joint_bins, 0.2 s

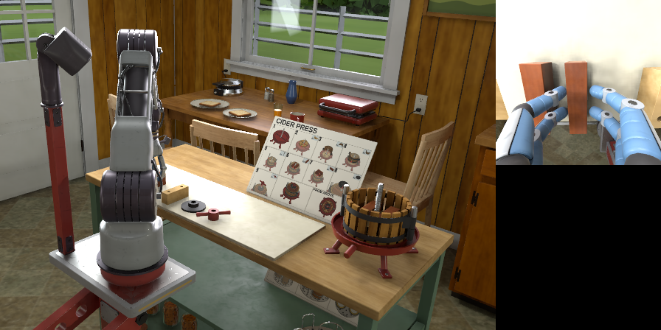R joints -46 40 97 0 43 135, 706 426 55, 0 1 -100, 0 -100 -1, 34, tips 18 -25 147, 18 25 146, -18 25 146, -18 -25 147. Torso joints 371. Base. Camera -370 -894 759, 73 59 -36, 64 -77 4

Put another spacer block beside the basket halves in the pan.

128 128 128 128 128 128 53 128 132 128 128 125 128 128 126 129 128 131 128 128 128 128 128
